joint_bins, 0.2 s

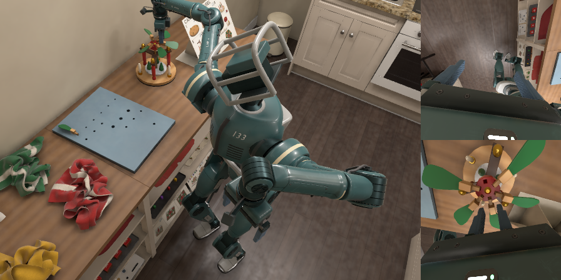R joints 61 141 -86 70 -64 85 -32, -74 -727 228, -1 2 -100, -64 -77 0, 27. L joints -5 133 38 99 -41 105 -147, 333 303 449, 0 0 -100, 0 -100 0, 110. Torso joints 431. Base. Camera 674 512 1232, -43 -46 -78, -79 61 8

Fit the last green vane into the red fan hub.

122 128 149 134 126 141 116 62 128 128 128 128 128 128 128 255 129 128 128 128
